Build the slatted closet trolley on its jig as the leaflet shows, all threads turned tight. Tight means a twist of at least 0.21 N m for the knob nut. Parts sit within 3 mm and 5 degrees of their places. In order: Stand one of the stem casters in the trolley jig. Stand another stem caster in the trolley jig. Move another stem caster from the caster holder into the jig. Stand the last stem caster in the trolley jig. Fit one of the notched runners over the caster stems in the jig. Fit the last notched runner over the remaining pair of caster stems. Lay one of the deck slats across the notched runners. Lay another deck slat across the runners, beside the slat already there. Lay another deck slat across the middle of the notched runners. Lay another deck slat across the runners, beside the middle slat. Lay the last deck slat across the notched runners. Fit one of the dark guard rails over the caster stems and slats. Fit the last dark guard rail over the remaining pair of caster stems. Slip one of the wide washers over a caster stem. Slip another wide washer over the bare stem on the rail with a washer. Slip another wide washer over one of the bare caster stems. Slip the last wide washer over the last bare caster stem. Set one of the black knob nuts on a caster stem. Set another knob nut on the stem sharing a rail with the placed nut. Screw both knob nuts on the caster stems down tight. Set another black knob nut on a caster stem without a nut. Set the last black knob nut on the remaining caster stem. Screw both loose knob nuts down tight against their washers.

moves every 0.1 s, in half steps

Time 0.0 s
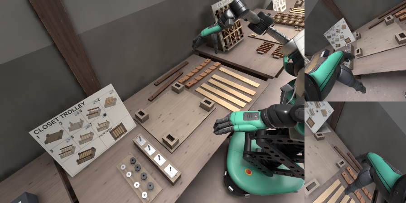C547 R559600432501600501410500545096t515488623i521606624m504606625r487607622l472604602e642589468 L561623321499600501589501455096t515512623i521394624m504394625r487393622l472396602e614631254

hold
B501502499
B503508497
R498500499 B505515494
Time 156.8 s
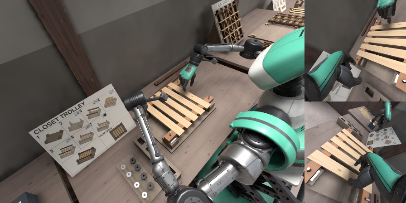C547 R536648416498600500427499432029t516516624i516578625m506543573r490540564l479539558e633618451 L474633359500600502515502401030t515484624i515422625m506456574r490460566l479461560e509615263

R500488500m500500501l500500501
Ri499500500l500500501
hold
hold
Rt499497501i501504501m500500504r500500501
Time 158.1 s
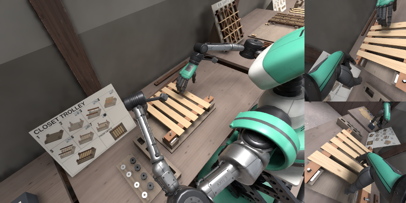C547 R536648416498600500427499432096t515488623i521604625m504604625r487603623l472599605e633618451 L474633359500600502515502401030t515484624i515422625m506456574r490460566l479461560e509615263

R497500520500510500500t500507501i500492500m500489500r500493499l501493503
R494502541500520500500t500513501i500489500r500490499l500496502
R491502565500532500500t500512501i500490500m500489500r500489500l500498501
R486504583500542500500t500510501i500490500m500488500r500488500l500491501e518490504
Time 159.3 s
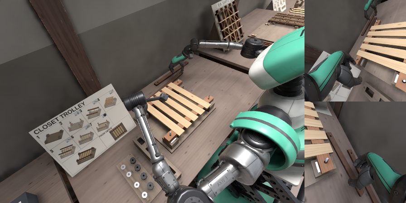C547 R526660474500600500403500524046t515514624i521575626m504576625r488577622l472579609e633617451 L474633359500600502515502401030t515484624i515422625m506456574r490460566l479461560e509615263

R480552608502554501500t500503500i500501500
R481552606502552501500
R483548595503548499500
R485544580503542499500
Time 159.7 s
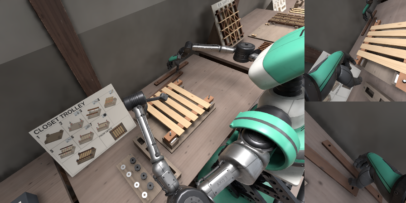C547 R523670495500600500418500558044t515517624i521576626m504576625r488577622l472579609e622620448 L474633359500600502515502401030t515484624i515422625m506456574r490460566l479461560e509615263

R489540556504530500500
R493534534503518502500
R496522514
R497510505
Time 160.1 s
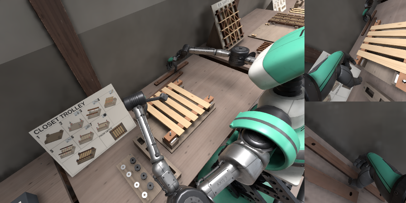C547 R521676502499600501425499567044t515517624i521576626m504576625r488577622l472579609e614623443 L474633359500600502515502401030t515484624i515422625m506456574r490460566l479461560e509615263

hold
hold
hold
hold
R502514501
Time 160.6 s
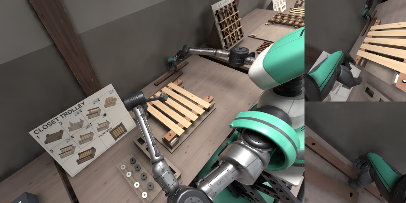C547 R521677502499600501425499566044t515517624i521576626m504576625r488577622l472579609e613624443 L474633359500600502515502401030t515484624i515422625m506456574r490460566l479461560e509615263

R502526501
R500530500
R500522500
R501512498
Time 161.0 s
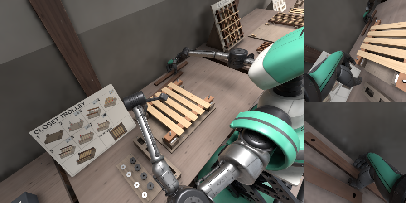C547 R521682502499600501425499566044t515517624i521576626m504576625r488577622l472579609e612626442 L474633359500600502515502401030t515484624i515422625m506456574r490460566l479461560e509615263

R501504498
hold
Rt500503500i500496500m500497500r500497500l500497500
Rt500505500i500494500m500495500r500495500l500495500
Rm500495500r500495500l500495500
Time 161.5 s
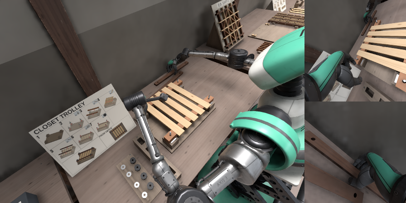C547 R521683502499600501425499566039t515519625i521574626m504574625r488575622l472577609e613626442 L474633359500600502515502401030t515484624i515422625m506456574r490460566l479461560e509615263

R500500500t500505500i500494500m500495500r500495500l500495500
Rt500504500i500494500m500495500r500495500l500495500
Rt500504500i500494500m500495500r500495500l500495500
Rt500504500i500494500m500495500r500495500l500495500
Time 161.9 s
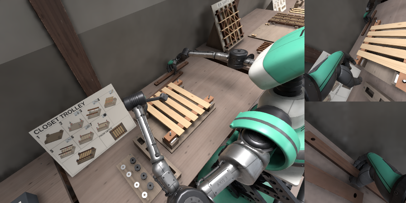C547 R521683502499600501425499566029t515524625i521568626m504568626r488569622l472571609e612626442 L474633359500600502515502401030t515484624i515422625m506456574r490460566l479461560e509615263

Rt499500500i500499500m500495500r500495500l500495500
Rt500501499i500497499m500499499r500494500l500494500
Rt500510498i500493498m500498499r500494500l500494500
Rt501520495i500489497m500497498
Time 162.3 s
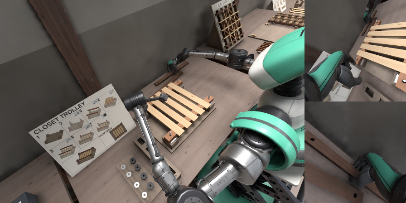C547 R521683502499600501425499566027t515523624i521566626m504565625r488563622l472564609e612626442 L474633359500600502515502401030t515484624i515422625m506456574r490460566l479461560e509615263

Rt502526492i499487496m500495498r500496499
Rm500495498r500495498
Ri499486496m500494498
Rt502523493l500499500
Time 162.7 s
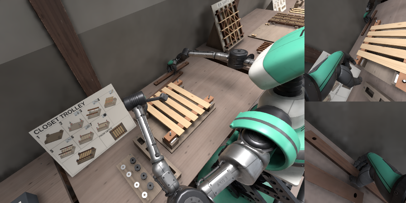C547 R521683502499600501425499566024t516526624i520566626m504565625r487562622l472562609e612626442 L474633359500600502515502401030t515484624i515422625m506456574r490460566l479461560e509615263

Rt501523493
hold
hold
R500480496e506482506
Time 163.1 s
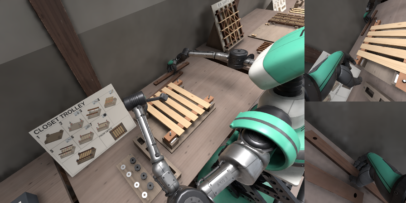C547 R521683502499600501425499566024t516526624i520566626m504564625r487562622l472561609e613626442 L474633359500600502515502401030t515484624i515422625m506456574r490460566l479461560e509615263

R501458487e517472515
R503440464
R507438439
R509436421
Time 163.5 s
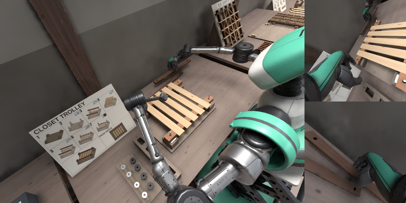C547 R522671493499600501425498566024t516526624i520566626m504564625r487562622l472561609e620620447 L474633359500600502515502401030t515484624i515422625m506456574r490460566l479461560e509615263

R507440413t499524493m500495499
R507444408499498497500
R507444408e522464506
R507444408e521464504
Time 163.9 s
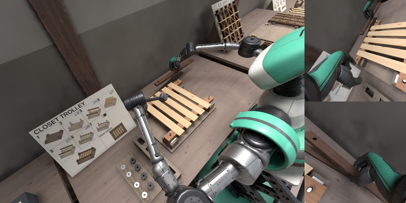C547 R524659474499600502425498566024t516526625i520566626m504564625r487562622l472561609e628613450 L474633359500600502515502401030t515484624i515422625m506456574r490460566l479461560e509615263

R507446405e513470501
R507454401e507476500
R508460399e499476497
R509470398498498499500e498478496
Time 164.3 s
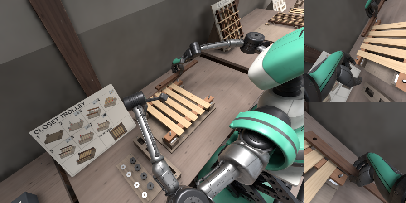C547 R526651453500600501425499566024t516526625i520566626m504564625r487562622l472561609e630608450 L474633359500600502515502401030t515484624i515422625m506456574r490460566l479461560e508615263

R508476397
R509484395
R508492392
R508494392
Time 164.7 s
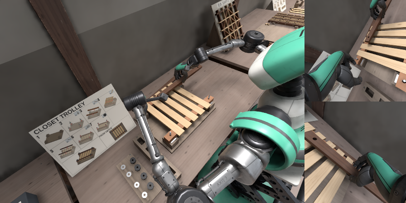C547 R528648433500600501424499565024t516526625i520566626m504564625r487562622l472561609e627605449 L474633359500600502515502401030t515484624i515422625m506456574r490460566l479461560e509615263

R508494392e465486485
R509494395500498500500e462480481
R509496395e457482478
R510496393e452488475
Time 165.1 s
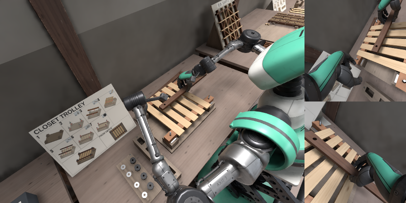C547 R530648410499600501424499565024t516526625i520566626m504564625r487562622l472561609e619602445 L474633359500600502515502401030t515484624i515422625m506456574r490460566l479461560e508615263

R509496395t498524493m501495498e448488470
R509494395e445484464
R510496396498498499500e444486458
R511498399e445492456
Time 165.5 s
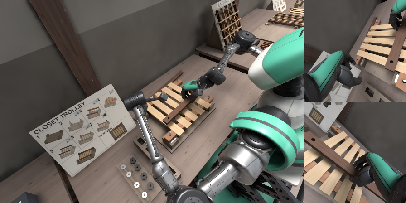C547 R533647385500600500423500564024t515525625i520565626m504564625r487562622l472561609e607599437 L474633359500600502515502401030t515484624i515422625m506456574r490460566l479461560e508615263

R509502406e445494452
R504514432e459498463
R503524462
R502518485
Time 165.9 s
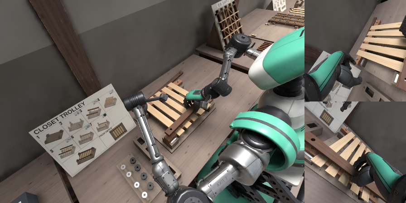C547 R534651372500600500423500564024t515525625i520565626m504564625r487562622l472561609e599598429 L474633359500600502515502401030t515484624i515422625m506456574r490460566l479461560e509615263

R503510495
hold
R500500500
hold
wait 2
